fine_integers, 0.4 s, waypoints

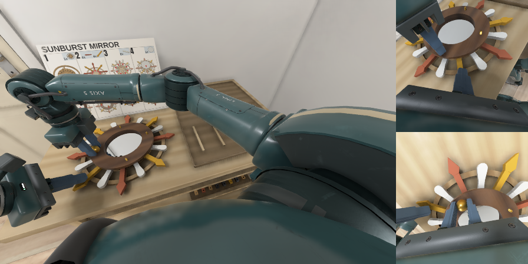R 502 62 848, 0 0 -100, 85 -53 0, 24. L 422 113 836, 31 -65 -70, -95 -13 -30, 0. Base. Head -37 46. Camera 93 -49 1189, 56 -42 -72, -61 -80 0
50195,6234,84787,-27456,-15239,-88,2397,42172,11295,83580,19026,-18818,10607,0,0,0,0,-6502,7990

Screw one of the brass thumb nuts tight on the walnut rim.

50134,6162,84790,-31013,-4863,33,1613,42168,11295,83282,19065,-18835,10527,45,-11,-13,-3,-6496,7988
